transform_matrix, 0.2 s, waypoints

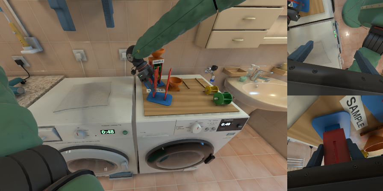R 610 146 935, 1 -57 -82, 100 1 0, 59. L 345 233 1241, 0 0 -100, -100 -1 0, 110. Head 21 37. Camera 140 36 1243, 74 28 -61, 36 -93 0
right matrix: -0.008 1.000 0.006 0.610 0.819 0.010 -0.573 0.146 -0.573 0.000 -0.819 0.935; gripper: 0.059
left matrix: 0.012 -1.000 0.001 0.345 -1.000 -0.012 -0.002 0.233 0.002 -0.001 -1.000 1.241; gripper: 0.110
head: 0.365 0.654

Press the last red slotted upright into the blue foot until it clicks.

right matrix: -0.008 1.000 0.006 0.610 0.818 0.010 -0.576 0.146 -0.576 0.000 -0.818 0.935; gripper: 0.076
left matrix: 0.012 -1.000 0.002 0.345 -1.000 -0.012 -0.001 0.233 0.001 -0.002 -1.000 1.241
